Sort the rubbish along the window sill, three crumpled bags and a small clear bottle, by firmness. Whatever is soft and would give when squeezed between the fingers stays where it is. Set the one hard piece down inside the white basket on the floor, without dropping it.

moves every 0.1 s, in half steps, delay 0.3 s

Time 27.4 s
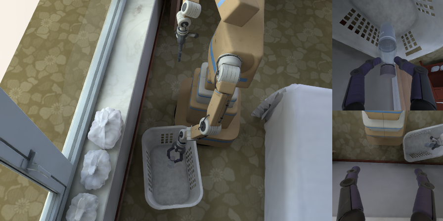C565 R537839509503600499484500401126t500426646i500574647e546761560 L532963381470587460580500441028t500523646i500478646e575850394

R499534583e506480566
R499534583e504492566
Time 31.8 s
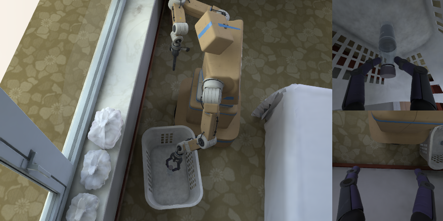C565 R535912539504600500484500401126t500426646i500574647e533832590 L532999381471587460581500441028t500523646i500478646e581912395

hold
hold
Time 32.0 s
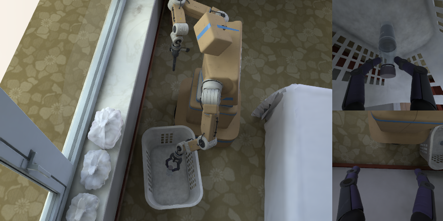C565 R535911539503600500484500401126t500426646i500574647e533832590 L532999381471587460581500441028t500523646i500478646e582913396

hold
L502500500
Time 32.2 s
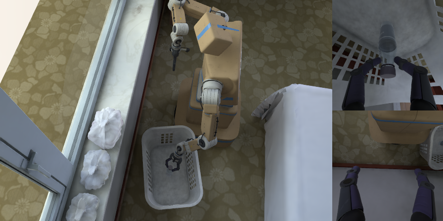C565 R535912539504600500484500401126t500426646i500574647e533833590 L532999381470587460581500441028t500523646i500478646e582913396

L502506500
L500508502
L502508502
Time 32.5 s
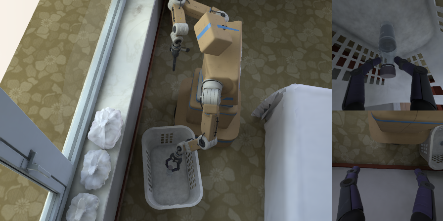C565 R535912539504600500484500401126t500426646i500574647e533833590 L532999381470587460581500441028t500523646i500478646e582913396

L502506500
L500506500
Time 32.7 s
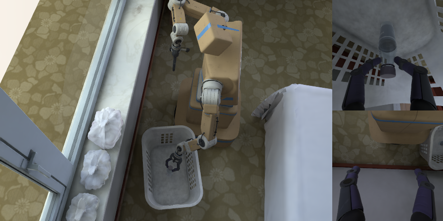C565 R535912539504600500484500401126t500426646i500574647e533833590 L532999381470587460581500441028t500523646i500478646e581914397

L500508500
L502508500
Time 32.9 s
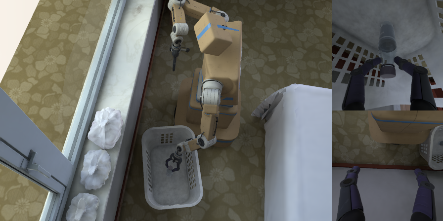C565 R535912539504600500484500401126t500426646i500574647e533833590 L532999381470587460581500441028t500523646i500478646e581914398

L502506500
L502496500
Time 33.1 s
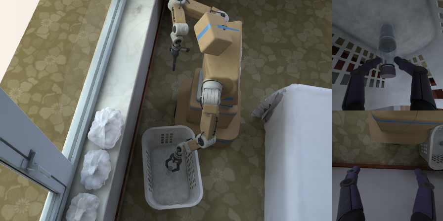C565 R535912539504600500484500401126t500426646i500574647e533833590 L532999381470587460581500441028t500523646i500478646e580915400

hold
hold
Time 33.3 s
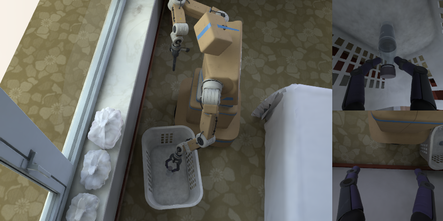C565 R535912539504600500484500401126t500426646i500574647e533833590 L532999381470586460581500441028t500523646i500478646e580916400

hold
hold
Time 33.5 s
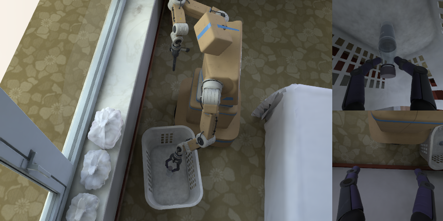C565 R535912539504600500484500401126t500426646i500574647e533833590 L532999381470587460581500441028t500523646i500478646e580915400

hold
Lt500492498i500513496
Lt500499500i500501500
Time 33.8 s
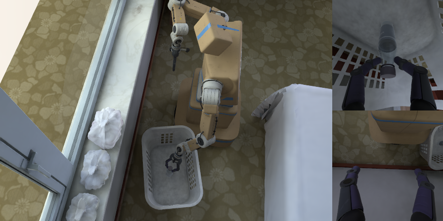C565 R535912539504600500484500401126t500426646i500574647e533833590 L532999381470587460581500441030t500524646i500477646e580915400

Lt500502500i500498500
Lt500504500i500496500
Lt500509500i500491500
Lt500523500i500477500
Lt500527500i500472500
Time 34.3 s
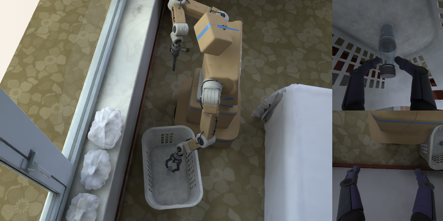C565 R535912539504600500484500401126t500426646i500574647e533833590 L532999381470587460581500441035t500527646i500474646e580915400

Li500478500
Li500489500
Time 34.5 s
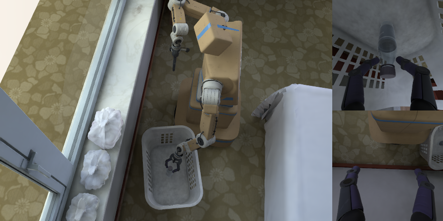C565 R535912539504600500484500401126t500426646i500574647e533833590 L532999381470587460581500441051t500535646i500467647e580915400

hold
hold
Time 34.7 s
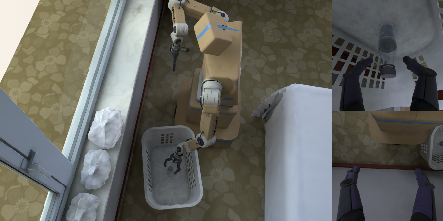C565 R535912539504600500484500401126t500426646i500574647e533833590 L532999381470587460581500441086t500552646i500449647e580915400

hold
L502492502
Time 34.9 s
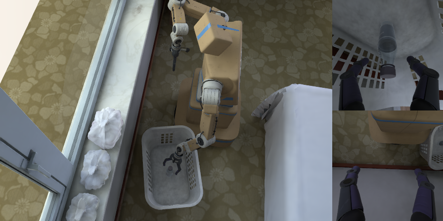C565 R535912539504600500484500401126t500426646i500574647e533833590 L532999381470587460581500441092t500555646i500446647e580915400

L502484502
L504474503
L503462505
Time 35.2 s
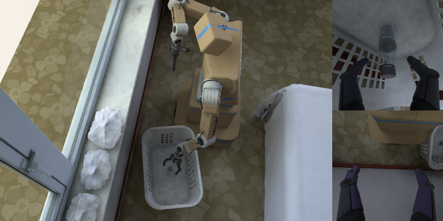C565 R535912539504600500484500401126t500426646i500574647e533833590 L532999381470587460581500441092t500555646i500446647e580915399

L505448505
L507436507
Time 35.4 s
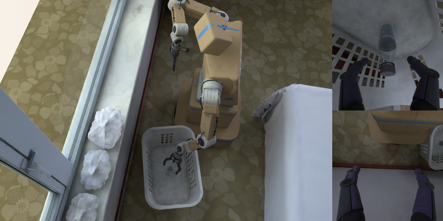C565 R535912539504600500484500401126t500426646i500574647e533833590 L533999382470587460581500441092t500555646i500446647e582914397

L507426505
L506414499
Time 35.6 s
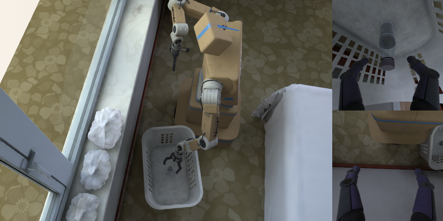C565 R535912539504600500484500401126t500426646i500574647e533833590 L533999382470587460581500441092t500555646i500446647e584911393

L507406495
L509398494
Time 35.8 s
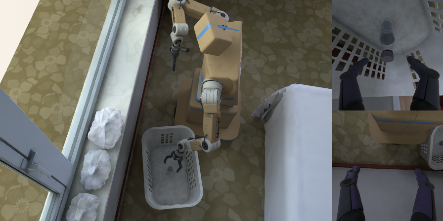C565 R535912539504600500484500401126t500426646i500574647e533833590 L534999383470587460581500441092t500555646i500446647e587906388

L521400487
L539412475e498410445
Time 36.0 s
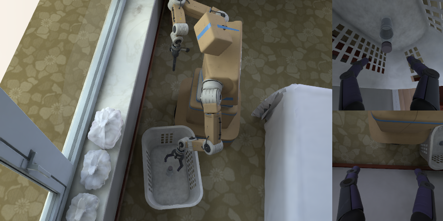C565 R535912539504600500484500401126t500426646i500574647e533833590 L534999383470587460581500441092t500555646i500446647e588899381

L555428467e487406451
L559446468
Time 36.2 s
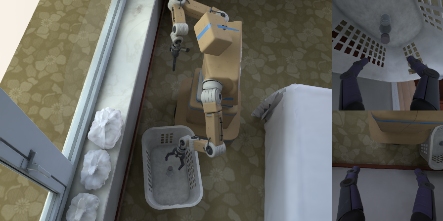C565 R535912539504600500484500401126t500426646i500574647e533833590 L538989381470587460581500441092t500555646i500446647e589891375

L556458472
L547468474
